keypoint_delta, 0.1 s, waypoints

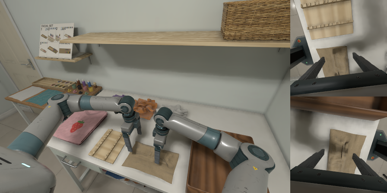R 42 674 469, -5 100 2, -37 0 -93, 118. L -101 646 527, 5 100 -3, 37 1 93, 118. Base. Camera 1533, -4 54 84, 100 7 0

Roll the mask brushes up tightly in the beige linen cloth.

R500516501500499501500500501 L543523483491500512487502503 B500500500
